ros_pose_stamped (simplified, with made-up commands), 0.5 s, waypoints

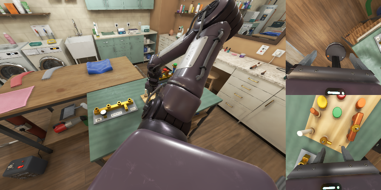R 185 -588 103, 0 0 -100, -98 21 0, 53. L 470 100 334, 0 0 -100, 0 -100 0, 110. Base. Head -70 44. Camera 82 -80 614, 24 -68 -69, -94 -34 0
right_pose: {position: {x: 0.1846, y: -0.5881, z: 0.1028}, orientation: {x: -0.628, y: 0.779, z: 0.001, w: 0.001}}
right_gripper: {position: 0.0525}
left_pose: {position: {x: 0.4698, y: 0.0999, z: 0.3337}, orientation: {x: -1.000, y: 0.000, z: 0.001, w: 0.001}}
left_gripper: {position: 0.1100}
base: {forward: 0.0000, left: 0.0000, turn_left: 0.000}
head: {pan: -1.228, tilt: 0.761}

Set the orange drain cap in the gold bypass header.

right_pose: {position: {x: 0.0454, y: -0.6997, z: 0.0703}, orientation: {x: -0.793, y: 0.609, z: 0.000, w: 0.000}}
left_pose: {position: {x: 0.4695, y: 0.0998, z: 0.3339}, orientation: {x: -1.000, y: 0.000, z: 0.001, w: 0.000}}
base: {forward: -0.0001, left: -0.0001, turn_left: 0.000}
